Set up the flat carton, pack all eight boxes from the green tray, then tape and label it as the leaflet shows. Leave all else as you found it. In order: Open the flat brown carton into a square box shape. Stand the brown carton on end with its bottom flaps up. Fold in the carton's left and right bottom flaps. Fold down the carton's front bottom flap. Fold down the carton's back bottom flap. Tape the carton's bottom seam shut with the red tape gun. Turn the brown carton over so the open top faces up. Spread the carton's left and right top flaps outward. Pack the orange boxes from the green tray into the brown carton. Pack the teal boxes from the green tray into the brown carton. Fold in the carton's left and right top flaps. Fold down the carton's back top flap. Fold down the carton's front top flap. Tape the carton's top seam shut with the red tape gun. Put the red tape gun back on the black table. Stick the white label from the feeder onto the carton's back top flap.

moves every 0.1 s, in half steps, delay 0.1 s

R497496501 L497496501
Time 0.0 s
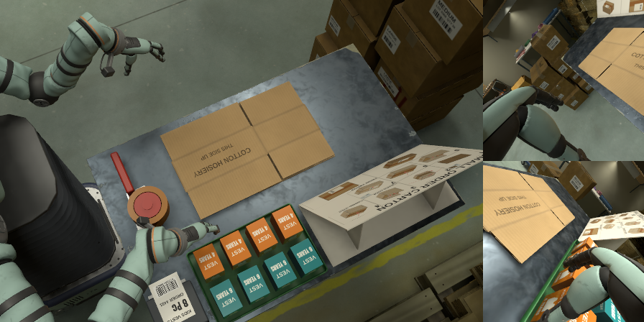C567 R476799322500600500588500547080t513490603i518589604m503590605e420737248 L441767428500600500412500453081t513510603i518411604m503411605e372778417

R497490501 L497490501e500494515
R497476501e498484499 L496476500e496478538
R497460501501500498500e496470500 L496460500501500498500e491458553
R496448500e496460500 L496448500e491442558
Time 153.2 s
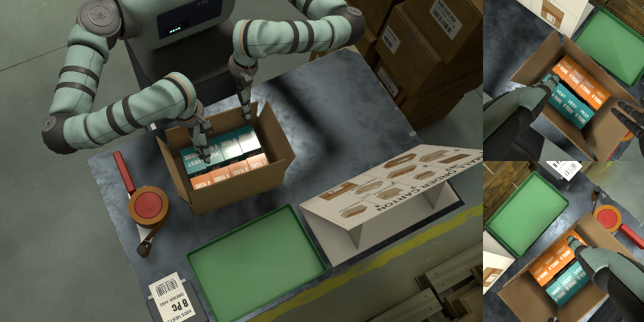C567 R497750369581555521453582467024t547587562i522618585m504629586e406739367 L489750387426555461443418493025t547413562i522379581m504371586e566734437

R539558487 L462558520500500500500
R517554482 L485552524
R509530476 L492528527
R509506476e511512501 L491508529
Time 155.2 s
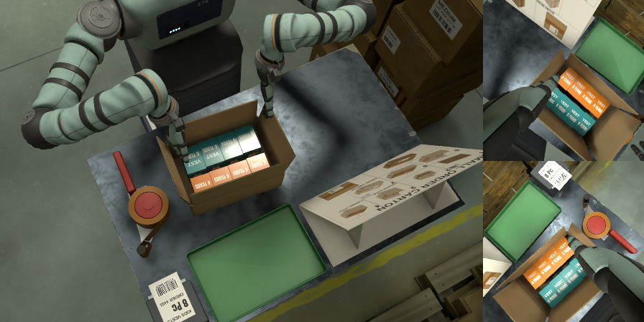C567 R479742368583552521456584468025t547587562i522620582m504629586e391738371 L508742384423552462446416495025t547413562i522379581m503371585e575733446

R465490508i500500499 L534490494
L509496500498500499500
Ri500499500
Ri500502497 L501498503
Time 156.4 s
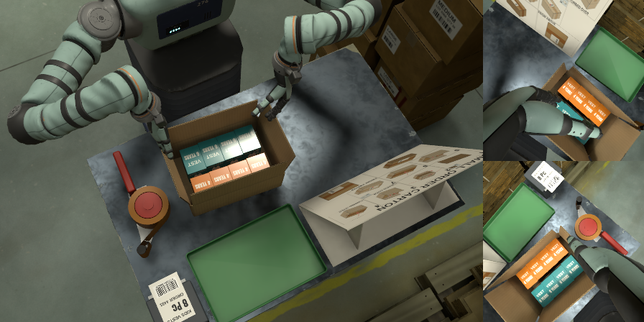C567 R474741369583551522456584468024t547587562i522618585m504629586e387738372 L513741383423551461446416496079t531496606i518406602m504404605e577733448

Lt491510497m500504500
Rt501500500 Lt493504498
Rt513488507i499496504m500496504
Rt519465522i498486512m500486511
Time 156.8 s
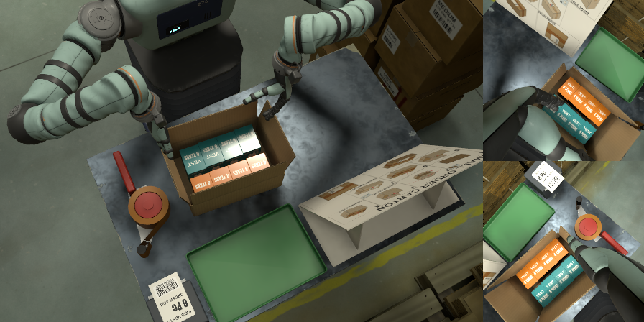C567 R474741369583551522456584468024t548587563i522618585m504629586e387738372 L513741383423551461446416496081t515510603i517411604m504410605e577733448

Rt506440535i497476517m500472517 Lt499500500
Rt472424536i497477513m500470514
Rt453432523m500478509
Rm500486503
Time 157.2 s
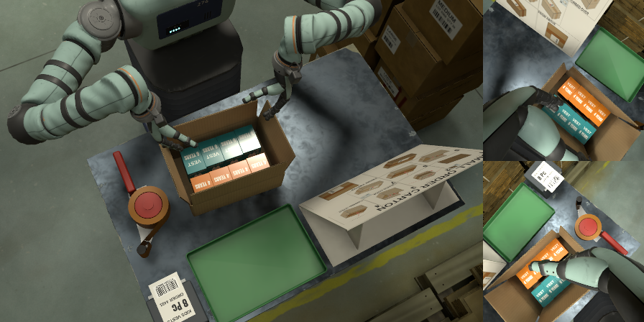C567 R474741369583551522456584468069t539511605i518589604m504597604e387738372 L513741383423551461446416496081t513510603i517411604m504410605e577733448

Rt479477498
Rt491490497
Rt493496499i500503499
R499498502500502500500t494506501i500499500m500497500 Lt500492502i500502501m500503500
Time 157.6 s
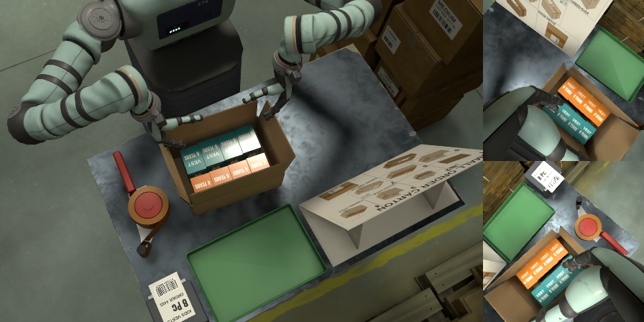C567 R474741369583551522456584468080t517490603i518586605m504590605e387738372 L513741383423551461446416496081t513510603i517411604m504410605e577733448

R497500501505518504500t496512501i500493500m500491500 Lt500486501i500508501m500509500
R494500499510540511500t499516501i500489500m500487500 Lt500484501i500512501m500512500
R492502498517558516500t500512500m500487500 Lt500488500i500512500m500512500
R492506498519572520500t500511500i500492499m500488500 Lt500488500i500511500m500512500
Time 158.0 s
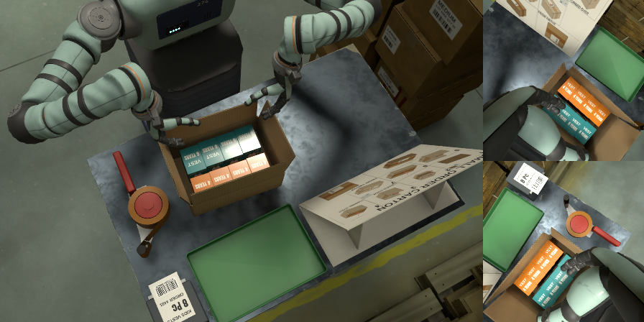C567 R473742368583555507446583483063t513503605i518577606m504580605e388736372 L513741383423551461446416496063t513496604i517421606m504420605e577733448

R490506498520578523500t500511500i500489500m500488500 Lt500493500i500511500m500512500
R491506496521578525500t500506500i500489500m500489500 Lt500493500i500511500m500512500
R494506495521580525500t500505500i500495500m500495500 Lt500495500i500501500m500501500
R494506493522580523500t500499500m499500500e537468497 Lt501483497i500506499m500502499
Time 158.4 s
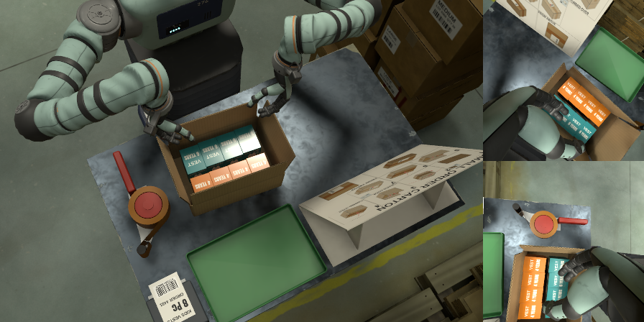C567 R471744365565571472437571532040t513513605i518565605m504566605e394730371 L513741383423551461446416496040t513487604i517434606m504434605e577733448

R493506492520580523500t500509498i500495499m500498499e530464501 Lt500498500i500503500m500503500
R493506492520580523500t500501500i500498500m500498500e529474500 Lt500492498i500510498m500507499
R493508490525580518500t500507499i500495500m500497500e525486498 Lt499507501i501500500m500503500
R492510488528578511500t500498501i500501501m500499501
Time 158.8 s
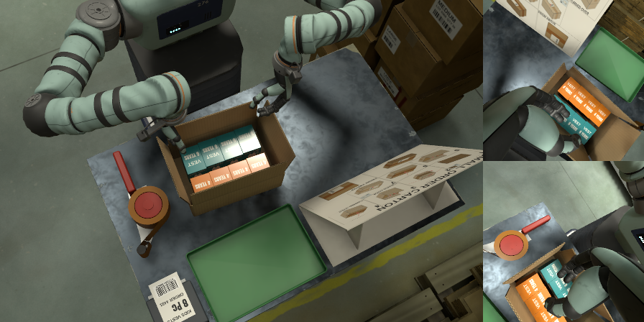C567 R468747362528586456460552576033t513517604i518562605m504564605e401724371 L513741383423551461446416496027t513478603i517440604m504438605e577733448

R491514487532578502500i500501500 Li500496501
R489518486533578495500
R487518485532578493500
R487518485533578491500
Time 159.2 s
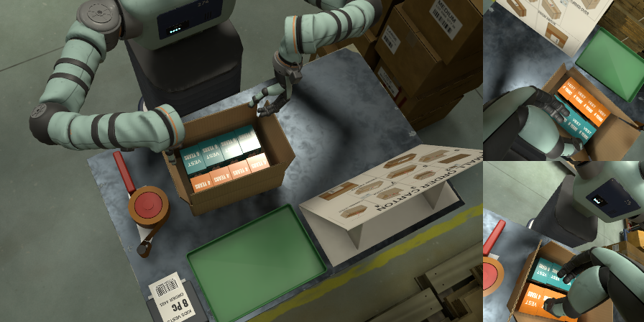C567 R465751359503596473520526595034t513516605i518563605m504563606e401734369 L513741383423551461446416496035t512484604i518436605m504437605e577733448

R487518485535580492500
R487518485535580492500e481582502
R487518485533578491500e481586509
R487518485532574493500e481578513
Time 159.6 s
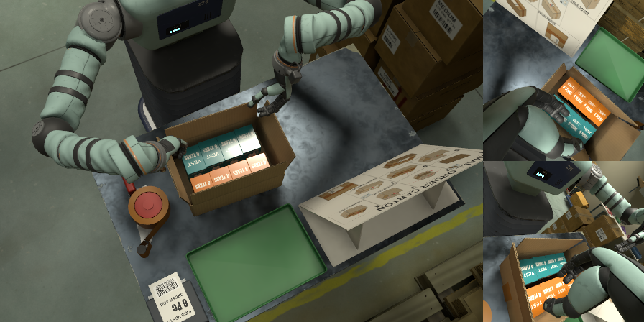C567 R462756356501600499572500569035t513516605i518563605m504563606e396752369 L513741383423551461446416496035t512485604i518436605m504437605e577733448

R487514490527562495500e485562513
R490510493520548496500
R496504498512526497500
hold
